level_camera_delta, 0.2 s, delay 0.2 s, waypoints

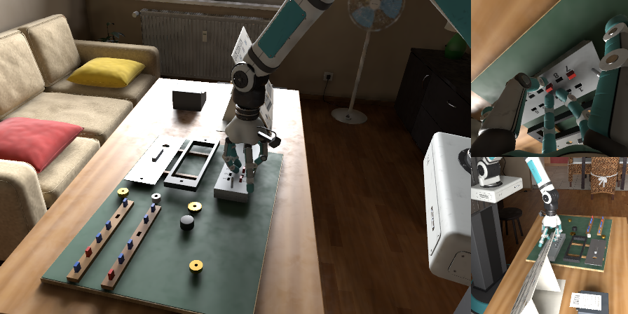R 50 533 811, 0 100 0, -98 0 20, 22, tips 0 -19 147, 109 -36 132, 12 16 147, -11 15 147, -111 -36 131. Base. Camera 591, 3 53 85, 100 -5 0

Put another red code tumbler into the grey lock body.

R490470490500502501503t500499499i504499497m500500500r499502500l498499498 B500500500
